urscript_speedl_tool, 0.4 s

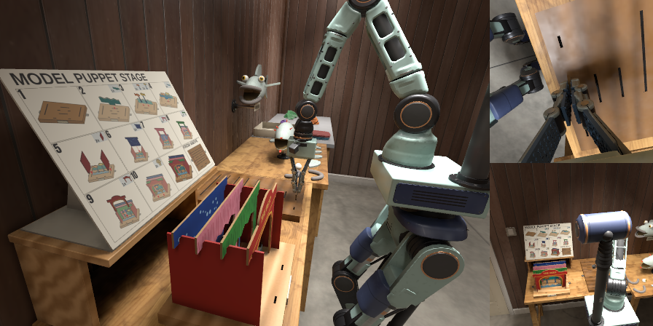R 205 394 880, 0 100 1, -96 -1 28, 3. Base. Camera 448, 1 33 94, 100 -3 0

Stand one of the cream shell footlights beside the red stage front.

speedl(in_tool([0.143, 0.001, -0.052, 0.00, 0.00, 0.00]), a=5)
rq_move(255)
set_base([0.000, 0.000, 0.000])
